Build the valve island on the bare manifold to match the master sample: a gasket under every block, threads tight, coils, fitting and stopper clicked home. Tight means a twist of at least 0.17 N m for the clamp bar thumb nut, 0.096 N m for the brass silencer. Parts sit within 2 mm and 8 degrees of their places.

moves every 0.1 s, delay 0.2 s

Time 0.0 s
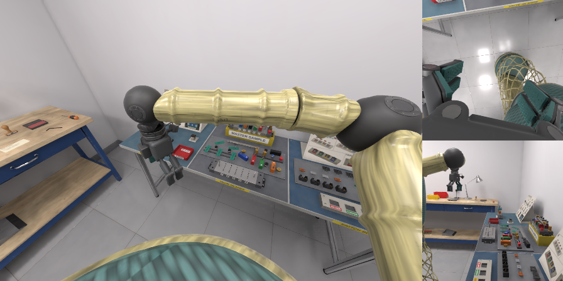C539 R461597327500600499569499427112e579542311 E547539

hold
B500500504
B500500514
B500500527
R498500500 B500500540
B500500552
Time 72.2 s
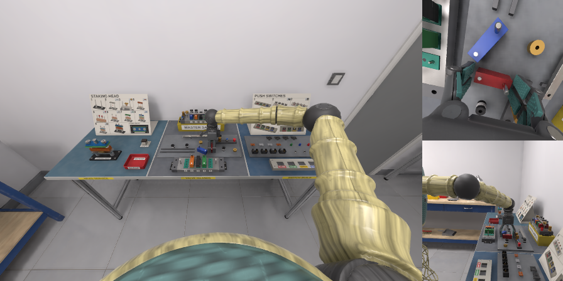C542 R500668418500600500502500600079e603577364 E490542

hold
hold
hold
hold
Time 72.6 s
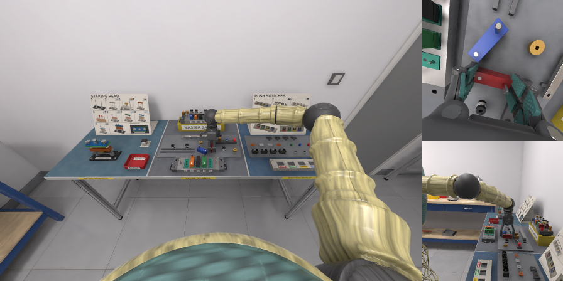C542 R500668417501600500502500600068e602577364 E490542

R500500500500500500494
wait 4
R500500500
hold
hold
R500488498
R500475493e506489497
R499463480500499500500e512485494
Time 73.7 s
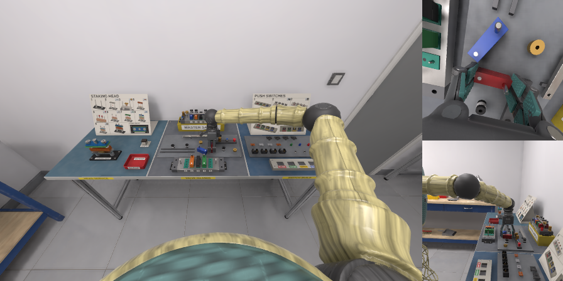C542 R500668417501600500502500600068e602577364 E490542

R498462465e515482492
R497469451500499500500e516482491
R496483443499498500500e516487491
R496498443e514497493
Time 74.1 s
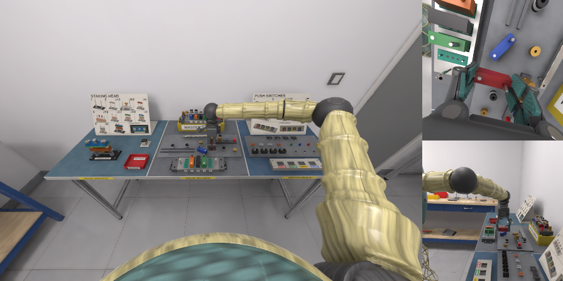C542 R499652407500600501501499600068e607570362 E490542

R497510450e509503496
R498520470499499500500e504509499
R499524489
R500517499
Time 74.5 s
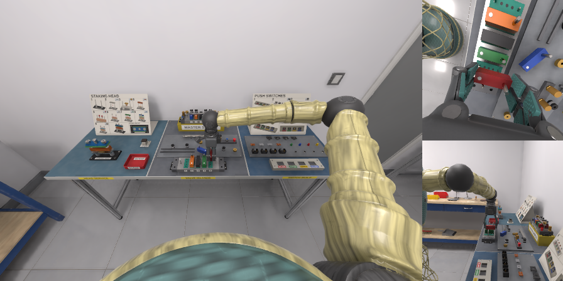C542 R499652386500600501499499600068e613568359 E490542

hold
hold
R499499499
hold
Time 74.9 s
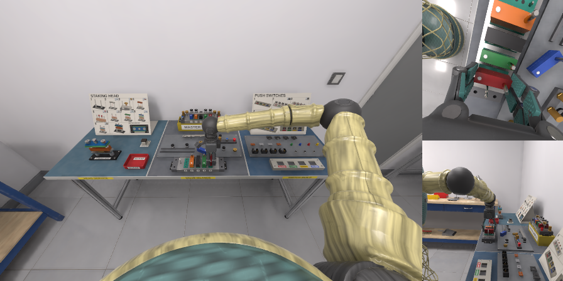C542 R499658384500600500499500600068e612570359 E490542

hold
R500500500
R499502500
R499504500
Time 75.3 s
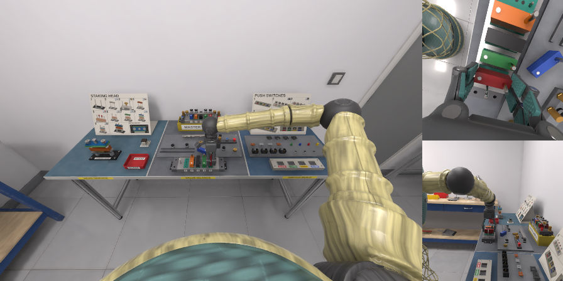C542 R498658383500600500499500600068e612570359 E490542

R499504500
R500504500500501500500
R500504499
R500504499
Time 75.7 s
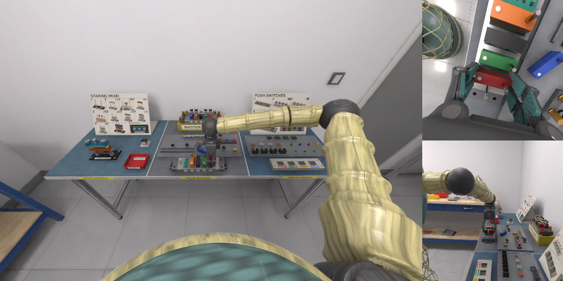C542 R498660384500600500499500600068e612571360 E490542

R500504500
R500503500
hold
hold
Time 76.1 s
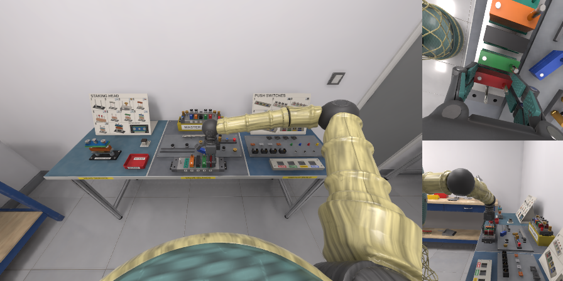C542 R498662384500600500499500600068e612571360 E490542

R500500500500500500510
R500500500500500500508
hold
R499500499
R499494500500499500500e500500500
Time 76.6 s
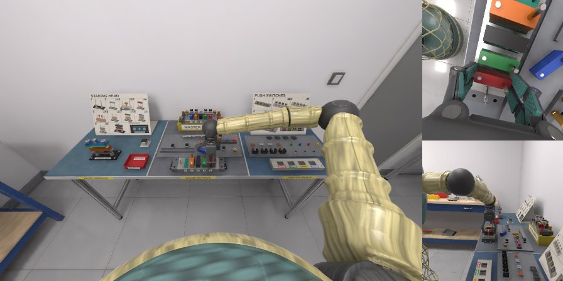C542 R498662384500600500499500600076e612572360 E490542

R499482500e501495499
R495472508500491500500e498487500
R488468520500476500500e489485504
R482473531500465499503e479489509
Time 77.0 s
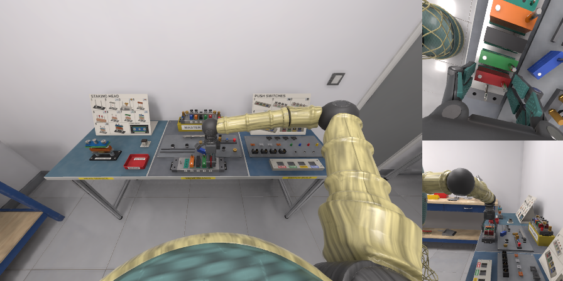C542 R498661384500600500499500600076e612571360 E490542

R478485537500459499500e474497512
R477496538500456500500e471503513
R478506538500455500500e472507512
R481514533501461500500e473510511
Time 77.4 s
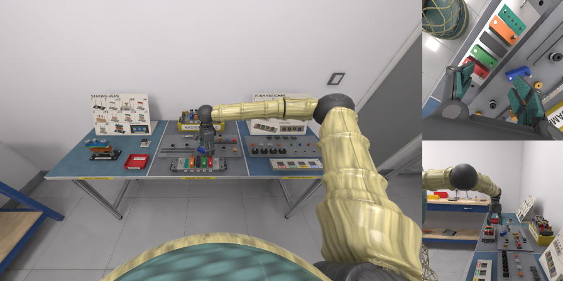C542 R493649394500600500461500592079e605567363 E490542

R488520522501475500500e483512507
R494519511501488500500e491511504
R498511503501496500500
hold
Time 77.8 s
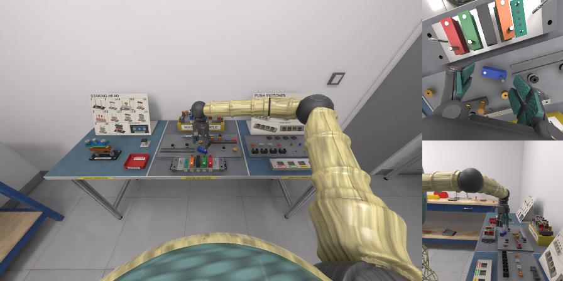C542 R484653409500600499414501552079e594570367 E490542

hold
R500507500
R501515500
R500521500e498511501
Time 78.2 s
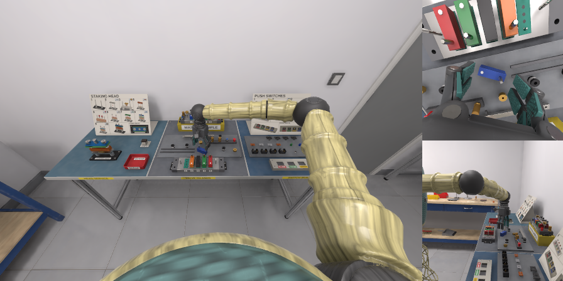C542 R483656410500600500412500548079e593573368 E490542

R500522500e498512501
R500519499e498511501
R500513500e501508500
Re500503500
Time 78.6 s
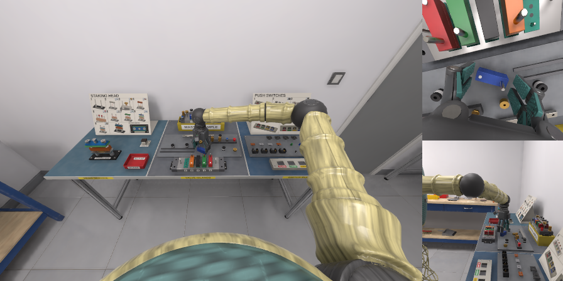C542 R483663410500600500413500549079e592575368 E490542

R500502500
hold
hold
R499500499500500500484
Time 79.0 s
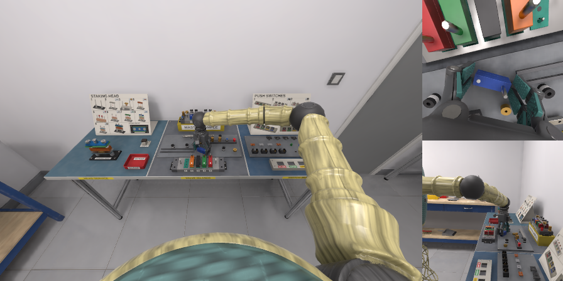C542 R483668410500600500413500549079e592578369 E490542

hold
R500500500
hold
hold
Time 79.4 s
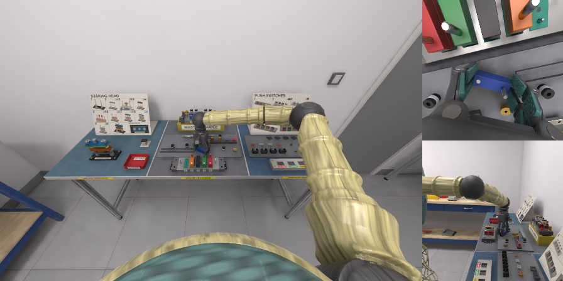C542 R483668410500600500413500549068e591578369 E490542

R500500500500500500494
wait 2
R499487499500501500500
R497474496500503500500e502487499
R491460489501511500500e501483499
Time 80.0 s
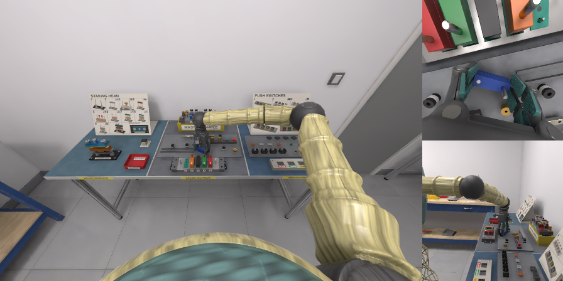C542 R484668410500600500413500549068e592578368 E490542

R484455481500520500500e496478500
R477461473500529500500e488477502
R471471467499536500500e485482503
R469483464499540500500e481487504
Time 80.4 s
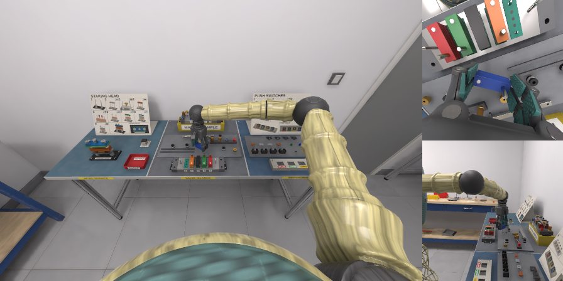C542 R480653406500600501422499562068e592571368 E490542

R468491464499541501500e477490505
R471504466500537501500e478496505
R477520473500530500500e479508506
R485532482499520500500e485515505
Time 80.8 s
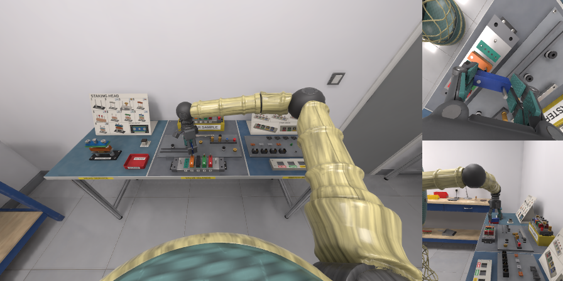C542 R468645391500600500468500595068e584564370 E490542

R493532493499509501500e492516503
R499523498e499512501
R501509500e501505500
Re501501500
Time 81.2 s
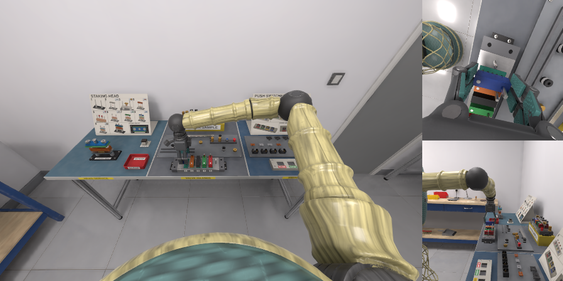C542 R461654383500600500498500600068e577569372 E490542

hold
hold
R500502500
R500503500
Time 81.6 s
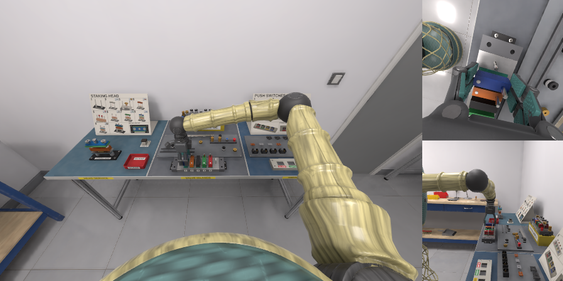C542 R461658383500600500499500600068e577570372 E490542

R500504500
R500504500
R500504500
R500504500
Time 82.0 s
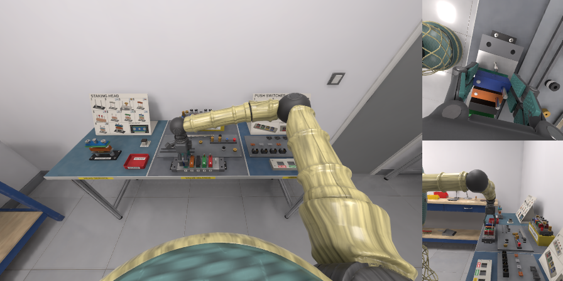C542 R461659383500600500499500600068e577571372 E490542

R500504500
R500505500
R500504500
hold
